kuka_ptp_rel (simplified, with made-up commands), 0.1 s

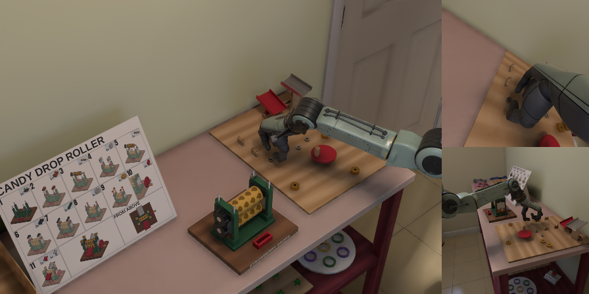R joints -15 18 79 -22 -67 38, 689 111 34, 0 0 -100, 94 -34 0, 11, tips 23 35 129, 24 78 131, 8 53 89, -13 48 80. Torso joints 780. Base. Camera -197 1321 1358, 51 -56 -66, -74 -67 0

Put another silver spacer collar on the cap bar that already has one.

PTP_REL {A1 -0.14, A2 0.11, A3 -0.91, A4 -0.21, A5 0.68, A6 0.46}
GRIP(10.7)
